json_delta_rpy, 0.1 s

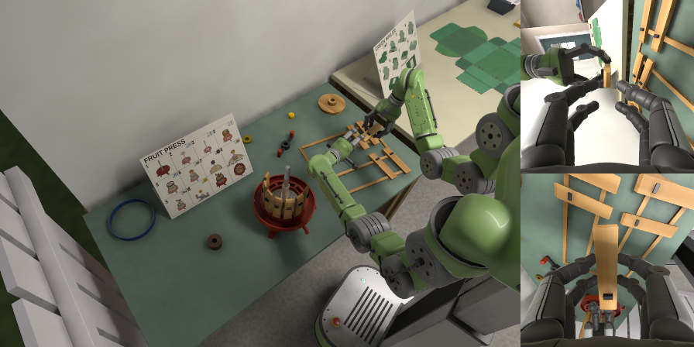R 441 -388 148, 17 23 -96, -98 11 -15, 25, tips 19 -21 147, 18 20 146, -18 20 146, -18 -21 146. L 467 -279 174, -6 -97 -25, 17 23 -96, 25, tips 19 20 146, 18 -21 147, -18 -20 147, -18 21 147. Base. Camera 201 627 1220, 35 -43 -83, -77 -63 0

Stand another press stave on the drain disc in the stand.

{"right": {"position": {"x": -0.3, "y": 0.3, "z": 0.7}, "grip": 0.08}}
